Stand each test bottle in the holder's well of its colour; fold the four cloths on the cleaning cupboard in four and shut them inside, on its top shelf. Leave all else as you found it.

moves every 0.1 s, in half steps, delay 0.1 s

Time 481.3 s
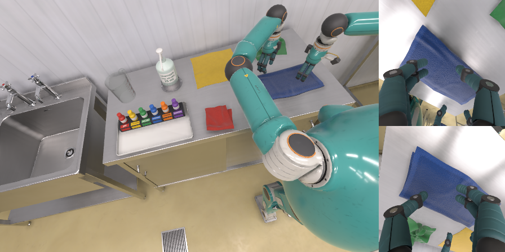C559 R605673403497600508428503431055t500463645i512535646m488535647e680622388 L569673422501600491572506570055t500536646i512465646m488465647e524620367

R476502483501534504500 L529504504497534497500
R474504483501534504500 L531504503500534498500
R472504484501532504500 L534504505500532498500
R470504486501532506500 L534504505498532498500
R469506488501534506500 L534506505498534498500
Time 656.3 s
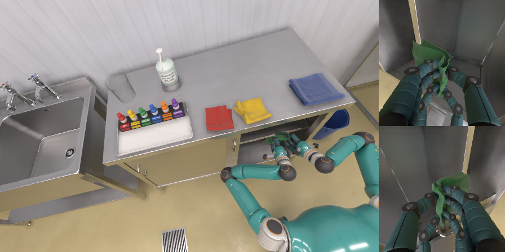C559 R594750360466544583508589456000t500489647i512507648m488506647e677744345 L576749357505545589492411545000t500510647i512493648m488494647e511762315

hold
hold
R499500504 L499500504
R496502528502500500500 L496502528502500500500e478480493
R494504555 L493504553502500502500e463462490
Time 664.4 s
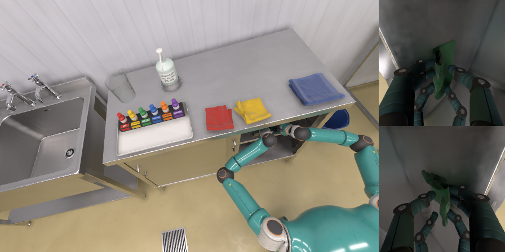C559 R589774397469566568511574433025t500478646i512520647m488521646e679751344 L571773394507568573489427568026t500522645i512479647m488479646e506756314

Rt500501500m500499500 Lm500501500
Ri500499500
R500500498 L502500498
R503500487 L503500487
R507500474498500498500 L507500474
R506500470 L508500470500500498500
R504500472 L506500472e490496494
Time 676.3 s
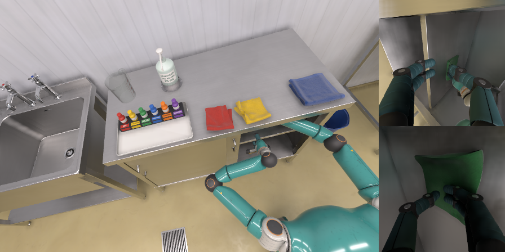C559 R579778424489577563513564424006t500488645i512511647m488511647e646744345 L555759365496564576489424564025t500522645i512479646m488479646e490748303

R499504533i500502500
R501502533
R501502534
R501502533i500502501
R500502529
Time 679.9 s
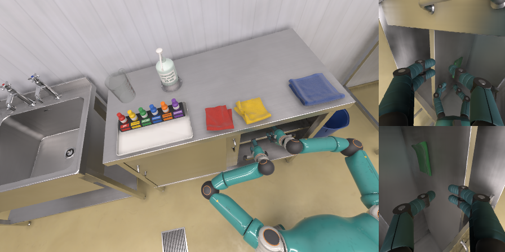C559 R577762377480564574511577437025t500478645i512520647m488521647e660745336 L549759355496564576489424564025t500522645i512479646m488479646e483748292

B491507500
hold
hold
hold
hold
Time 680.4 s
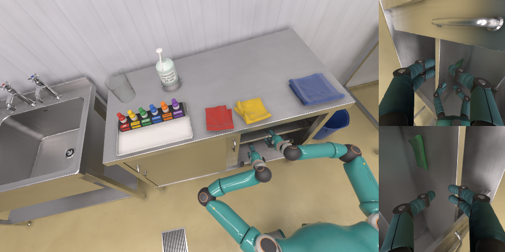C559 R573762372480564574511577437025t500478645i512520647m488521647e657745330 L545759349496564576489424564025t500522645i512479646m488479646e480748286

hold
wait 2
R500502500e502498498 L500502500e500498498
Re501496496 Le499494494
Re503492495 Le498492492
Re503490493 Le498490490
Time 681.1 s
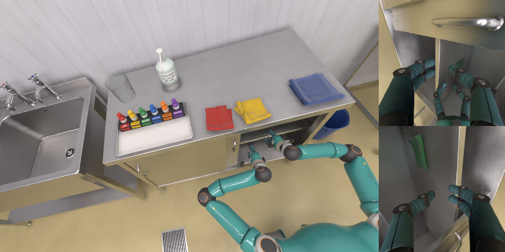C559 R573762372480564574511577437025t500478645i512520647m488521647e657745330 L545759349496564576489424564025t500522645i512479646m488479646e480748286

Re504488491 Le499488488
R500502500e504484489 L500502500e499484486
Re506482489 Le498482482
R500504500e505480487 Le498478480
Re505476485 Le500476480
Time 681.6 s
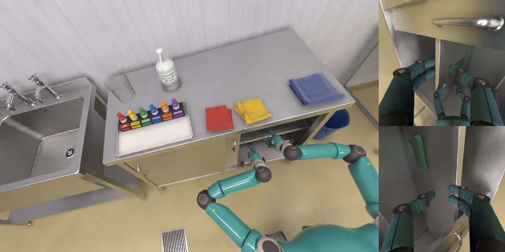C559 R573763372480564574511577437025t500478645i512520647m488521647e658741328 L545759349496564576489424564025t500522645i512479646m488479646e479744282

Re504476483 Le502476479
Re502474483 Le502474479
Re502474483 Le502474479
Re502474483 Le502474479
Re502472481 Le504474479
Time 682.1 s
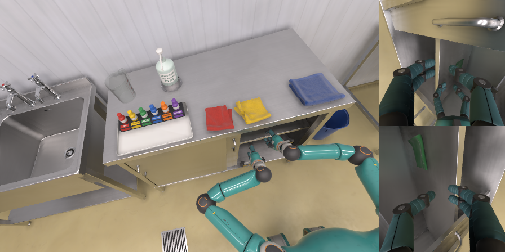C559 R573763372480564574511577437025t500478645i512520647m488521647e659734323 L545760349496564576489424564025t500522645i512479646m488479646e479737277

R500500500e500472482 Le504472479
Re500470482 L500500500e504470481
Re499474484 Le504472483
R500500500e499478486 Le503476487
R500500498e499482488 L500500500e504482489
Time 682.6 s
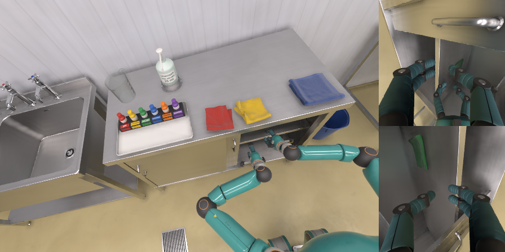C559 R573763372480564574511577437025t500478645i512520647m488521647e659726318 L545759349496564577489424564025t500522645i512479646m488479646e481729272

Re498484492 L500498500e502486491
R500498500e499486494 Le503488493
R500498500e499492496 L500498500
Re500496498
hold
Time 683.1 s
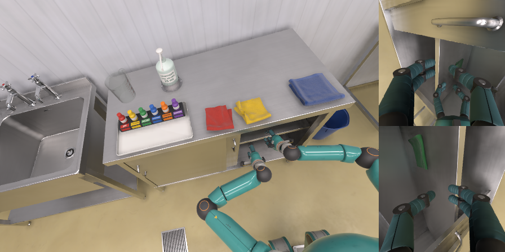C559 R573762371480564574511577437025t500478645i512520647m488521647e658722316 L545759349496564576489424564025t500522645i512479646m488479646e481725269

hold
hold
R499490459500498502500t500496500i500504500m500504500 L489488478502502500500t500505500i500495500m500495500
R496482419503496503500t500488500i500512500m500512500 L478478456502504498500t500512500i500488500m500488500
R494476407t500488500i500512500 L474472448m500488500
R489472414503498503500 L474470455502502498500i500492500
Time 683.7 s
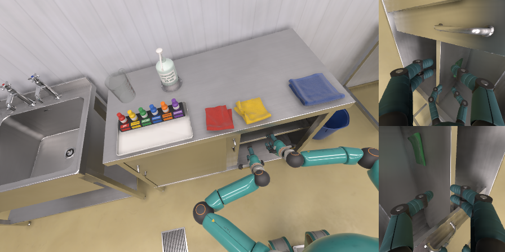C559 R572760360478563575511578438038t500472646i512527647m488527647e660723316 L542756343498564577489423563039t500529645i512473647m488473647e477724266

R480468427503496503500 L473468459503504497500
R474464436t500497500i500503500m500503500 L471464461503504497500t500504500i500496500m500496500
R466458446500498502500t500492500i500508500m500508500 L468458466500502498500t500508500i500492500m500492500
R459454454498498502500 L467454470498502498500e470438457
R453446461497496503500 L462448476498502498500
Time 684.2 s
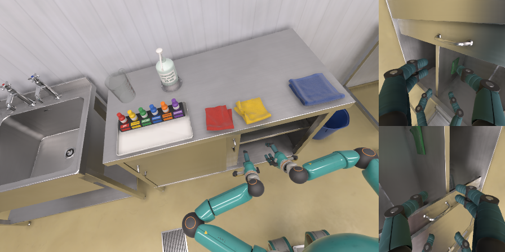C559 R565750342474561575510579439057t500462646i512536647m488536647e654722316 L534746333501563578489423563058t500538645i512463647m488463647e467714254

R450438466 L459442480
R448432470498498500500 L458440485498502498500
R447428475498498500500 L456436487
R448428479497498503500 L455434490500502498500
R451428480497498503500t500496500i500504500m500505500 L456434493497502497500t500504500i500496500m500496500
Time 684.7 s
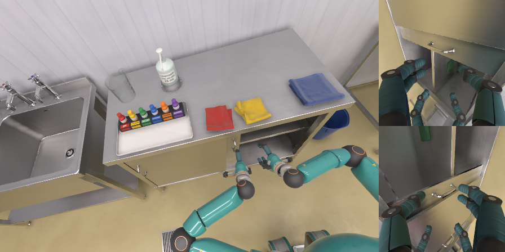C559 R551733334472563573511577438064t500458645i512540647m488540647e638713316 L523730328503564577489424564064t500541645i512460646m488460647e461695240

R451426482496498501500t500492500i500508500m500508500 L460432495t500508500i500492500m500492500
R451426484496498501500t500493500 L462430494498500498500
R452422486496498501500 L463426492496500499500
R450416486496498499500 L464420494496502499500
R451414490494498499500 L464420496496502499500
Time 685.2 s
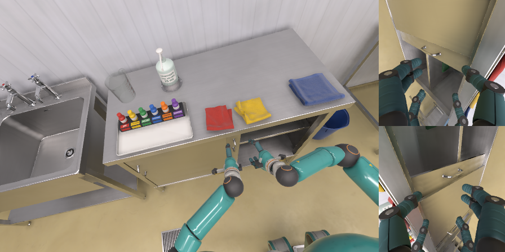C559 R538712330470565570511575435079t500451645i512547647m488547647e623700313 L512711326505566575489426566079t500549645i512453647m488452647e461680226

R452420494 L465424498495500497500
R451426503496500501500 L464430504495500497500
R454436512494500501500t500497500i500503500m500503500 L465438510496502499500t500503500i500497500m500497500
R457450526494498499500 L468452523496500499500
R460464542494498499500t500498500 L470464539494500499500m500498500e500530564
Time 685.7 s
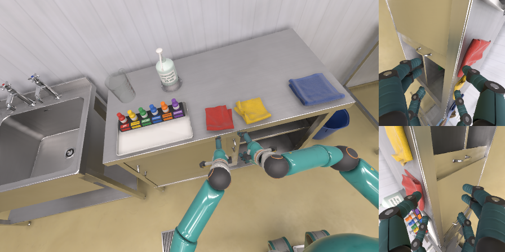C559 R525692331470569565512571430082t500450646i512549647m488549647e610684305 L502692327507569572488429570082t500550645i512451647m488451647e461677224

R462474558494500499500 L472474559494500499500
R464482569494500499500 L477480573494500499500
R477488554496500501500 L485490554496498499500
L495498524
R499498504
